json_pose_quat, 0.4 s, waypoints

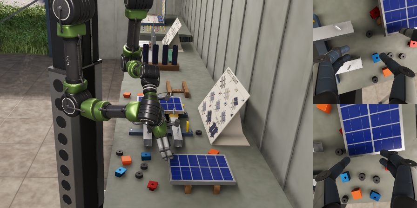R 447 -115 117, 29 21 -93, 47 -88 -5, 70, tips 0 -44 146, 12 43 147, -12 43 147. L 332 10 144, 34 3 -94, 23 -97 5, 70, tips 0 44 146, 12 -43 147, -12 -42 147. Base. Camera 956 -1181 845, -43 80 -41, 87 49 5
{"right": {"position": [0.447, -0.115, 0.117], "rotation": [0.070, -0.955, -0.232, -0.170], "gripper": 0.070, "thumb": [0.000, -0.044, 0.146], "index": [0.012, 0.043, 0.147], "middle": [-0.012, 0.043, 0.147]}, "left": {"position": [0.332, 0.010, 0.144], "rotation": [0.006, 0.978, 0.120, 0.173], "gripper": 0.070, "thumb": [0.000, 0.044, 0.146], "index": [0.012, -0.043, 0.147], "middle": [-0.012, -0.042, 0.147]}, "base": [0.000, 0.000, 0.000]}

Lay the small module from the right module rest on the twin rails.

{"right": {"position": [0.448, -0.115, 0.117], "rotation": [0.068, -0.955, -0.232, -0.170], "gripper": 0.069, "thumb": [0.000, -0.043, 0.146], "index": [0.012, 0.044, 0.147]}, "left": {"position": [0.332, 0.011, 0.143], "rotation": [0.007, 0.978, 0.120, 0.172], "middle": [-0.012, -0.043, 0.147]}, "base": [0.000, -0.012, -0.058]}
